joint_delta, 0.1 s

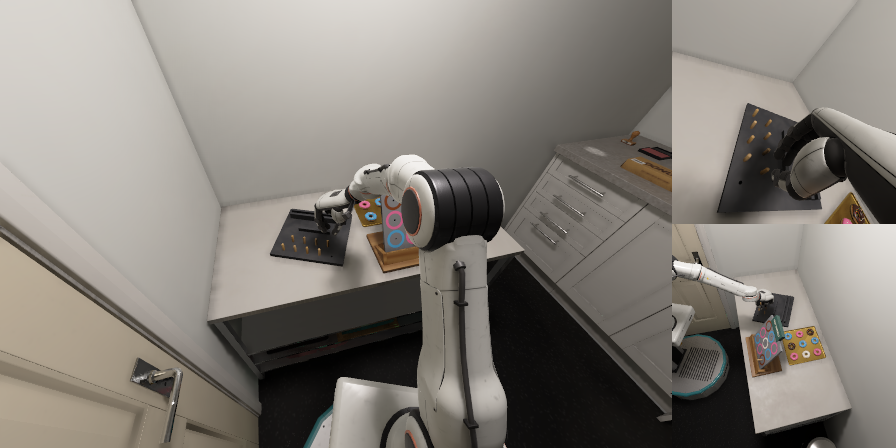R joints -14 33 92 -120 -46 106, 666 278 129, 1 0 -100, 41 91 1, 16, tips 21 48 176, 33 86 178, 9 85 178, -14 57 94, -30 55 85. Torso joints 529. Base. Head 8 45. Camera 23 169 799, 71 9 -70, 13 -99 0

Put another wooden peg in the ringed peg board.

R485530500505552462500t500500500i501500500r500500500l500500500 B500500500
